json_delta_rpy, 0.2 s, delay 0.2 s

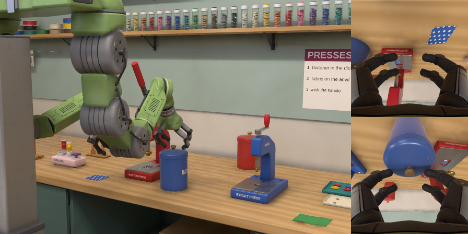R 638 -73 168, 49 7 -87, -15 99 0, 62, tips 19 -41 138, 18 37 136, -18 36 136, -18 -36 136. L 547 156 121, 47 -1 -88, 2 100 0, 46, tips 18 31 131, 18 -31 130, -18 -31 130, -18 31 130. Camera -763 -949 511, 84 52 -14, 53 -85 0

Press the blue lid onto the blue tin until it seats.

{"right": {"position": {"x": -36.7, "y": -16.4, "z": 5.4}, "rotation": {"roll": -0.2, "pitch": 1.0, "yaw": 0.0}, "grip": 0.45, "thumb": {"thumb_x": -1.0, "thumb_y": 2.4, "thumb_z": -0.6}}, "left": {"position": {"x": -0.3, "y": 0.0, "z": 0.2}}}
